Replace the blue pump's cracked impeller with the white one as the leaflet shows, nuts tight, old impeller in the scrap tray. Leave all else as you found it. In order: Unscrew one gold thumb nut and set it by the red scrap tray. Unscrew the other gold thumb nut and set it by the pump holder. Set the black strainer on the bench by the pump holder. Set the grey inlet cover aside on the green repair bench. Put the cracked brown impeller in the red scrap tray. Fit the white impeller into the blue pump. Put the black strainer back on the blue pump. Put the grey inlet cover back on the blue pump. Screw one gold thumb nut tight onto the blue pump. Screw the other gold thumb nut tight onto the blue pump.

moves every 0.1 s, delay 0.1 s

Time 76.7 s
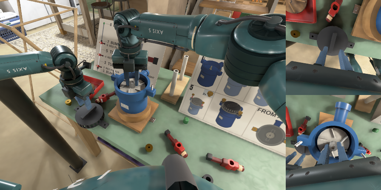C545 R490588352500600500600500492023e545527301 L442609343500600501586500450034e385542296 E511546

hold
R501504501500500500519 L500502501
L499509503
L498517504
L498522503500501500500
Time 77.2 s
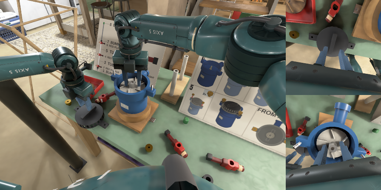C545 R491589352500600500600500492042e545527301 L442613344500600500586500450034e386543296 E511546

L498524502e504504504
L500520501
L500514500
L500507500
L500502500
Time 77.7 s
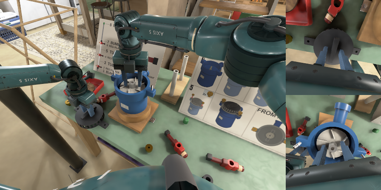C545 R491589352500600500600500492042e545527301 L442622344500600500586500449034e387546298 E511546

hold
L500500500500500500466
hold
hold
hold
hold
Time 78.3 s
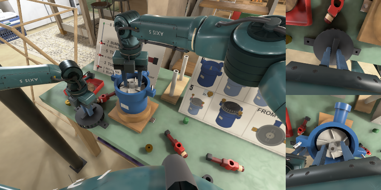C545 R491589352500600500600500492042e545527301 L442622344500600500586500449014e387546298 E511546

hold
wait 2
R499488500
R500475499500501500528
R505463497501502500500
R513459494500504500500
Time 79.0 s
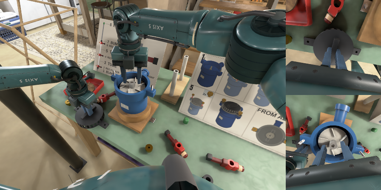C545 R491581351500600500600500492048e547522300 L442622344500600500586500449013e387546298 E511546

R525469486499506500500
R537483478500507500500
R544493474500507500500
R546500473499508500500
R545505473499508500500e551490485
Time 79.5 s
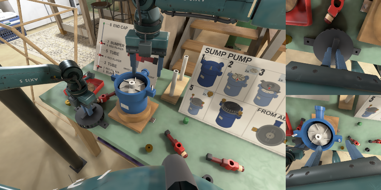C545 R508569341500600501598500480070e572511296 L442622344500600500586500449013e387546298 E511546

R545507473499507500500e548492482
R546510473499507500500
R545511473499508500500
R545512473499508500500
R544512473499508500500
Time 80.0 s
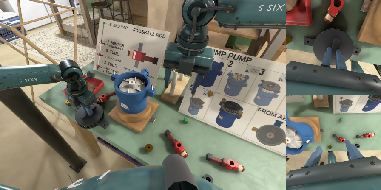C545 R533574326499600501594501466070e599509284 L442622344500600500586500449013e387546298 E511546

R544514474499508500500
R543514474499507499500
R543514474499507499500e534507466
R543514474499507500500e532509463
R543515475500508500500e531512460
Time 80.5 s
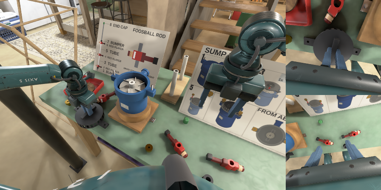C545 R558581312500600501588501452070e619514266 L442622344500600500586500449013e387546298 E511546

R543516475500508500500
R543516474499507500500
R543516474499507499500
R543516474500508499500
R542516475500508499500
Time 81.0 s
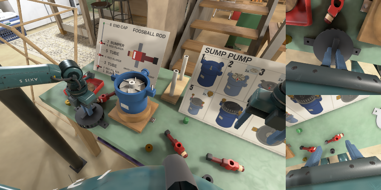C545 R582590298500600500580501440070e633525240 L442622344500600500586500449013e387546298 E511546

R542516475499507500500
R542517475499507500500
R542517475500508499500
R542518475500507499500
R543518475500507500500
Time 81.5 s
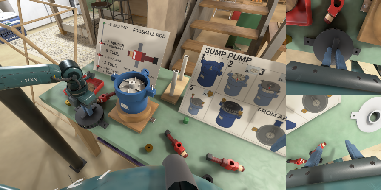C545 R605600284499600501570501429070e635540212 L442622344500600500586500449013e387546298 E511546

R543518475500508500500
R542518475499508499500
R542518476499507499500
R540517477500507499500e489511476
R537516478500508499500e490510480
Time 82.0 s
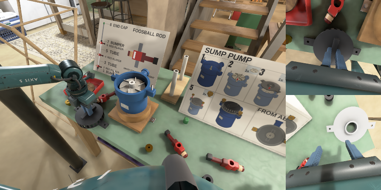C545 R629610270499600500559500420070e629548194 L442622344500600500586500449013e387546298 E511546

R531514481500508499500e493505487
R523511486500507500500e495503490
R512505493500504500500e498502497
R504501498e499501498
hold
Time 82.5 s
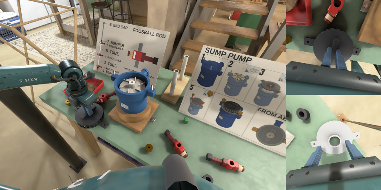C545 R642615263499600500550500413070e626550190 L442622344500600500586500449013e387546298 E511546

hold
R498508498
R497517495500501500500
R498522496
R499522498
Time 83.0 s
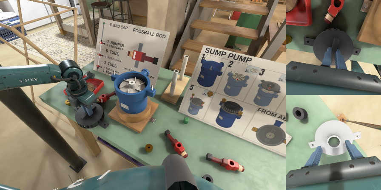C545 R641620261500600500549500413070e626549190 L442622344500600500586500449013e387546298 E511546

R499519499
R499513499e503493504
R500506500
hold
hold
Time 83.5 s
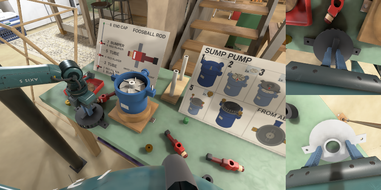C545 R641628261500600500549500413070e628547192 L442622344500600500586500449013e387546298 E511546

R500500500500501500460
R500500500500501500460
R500500500500500500460
R500500500500500500460
R500500500500500500460
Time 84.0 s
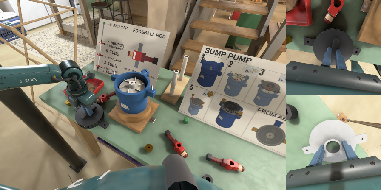C545 R641628261500600500548500413050e628547192 L442622344500600500586500449013e387546298 E511546

R500500500500500500490
R500500500500500500490
R500500500500500500490
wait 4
R500488500
R499474501
R492465504500499500500
R483461509500497500500e499502499
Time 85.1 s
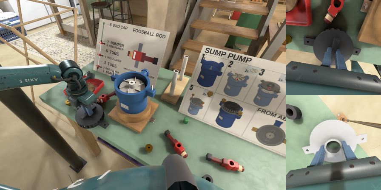C545 R640620261500600501549501413049e626547189 L442622344500600500586500449013e387546298 E511546

R473464515499496500500e503502506
R464470520499496500500
R460475523500496500500
R458478523500496501500
R457479523500496501500
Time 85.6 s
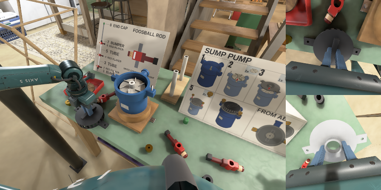C545 R622603271500600500555500416049e631545198 L442623344500600500586500449013e387546298 E511546

R457479524500496500500
R458481524500496500500
R457482524500496501500
R456483524500496501500
R457483524500496500500
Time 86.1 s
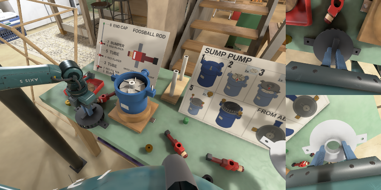C545 R598592284500600500561500421049e636536222 L442623344500600500586500449013e387546298 E511546

R456483524500496500500e496476553
R456484525500496501500e490473553
R457484525500496501500
R456484525501496500500
R456485525501496500500
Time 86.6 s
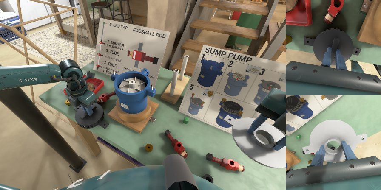C545 R574583298500600499567499426049e629522252 L442622344500600500586500449013e387546298 E511546

R455486525500496501500
R455487525500495501500
R456487525501495500500e467484540
R456488525501496500500e464485537
R455488525500496500500e462489534
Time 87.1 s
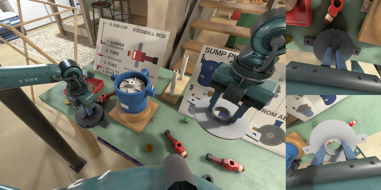C545 R549575311500600500573500432049e611513276 L442622344500600500586500449013e387546298 E511546

R456489525500496500500e460492531
R456489525501496501500
R455490525501496501500
R455491526501496500500
R455492526501496500500
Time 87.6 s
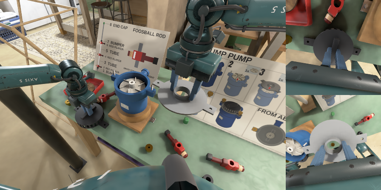C545 R523570325500600499578500438049e587511291 L442622344500600500586500449013e387546298 E511546

R455494526501496500500
R455496526501496500500
R455498526501496500500
R457502525501496500500
R461507523501496501500
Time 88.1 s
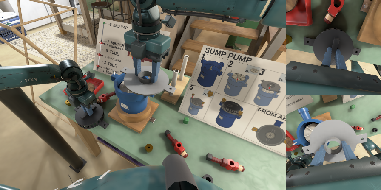C545 R498567339500600499583499444049e558514299 L442622344500600500586500449013e387546298 E511546

R472514517501496500500
R485518511501496500500
R494512506
hold
hold
